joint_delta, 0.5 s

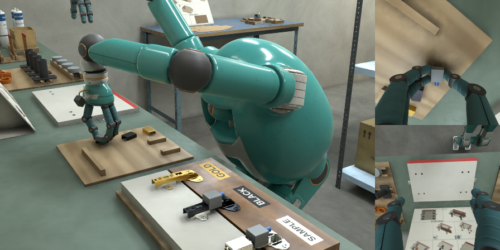R joints 28 147 13 60 -41 115 89, 422 -439 291, 0 0 -100, 0 100 0, 126, tips 0 -75 146, 12 74 147, -12 74 147. L joints 137 41 -81 84 -72 92 12, 526 -8 23, 0 0 -100, 49 -87 0, 21, tips 0 19 146, 12 -19 147, -12 -19 147. Torso joints 300. Base. Camera 867 1034 447, -47 -81 -35, -86 51 -2

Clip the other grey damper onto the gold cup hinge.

R501500500500500500500500 L508501505494506510497483t500488495i500508497m500508497
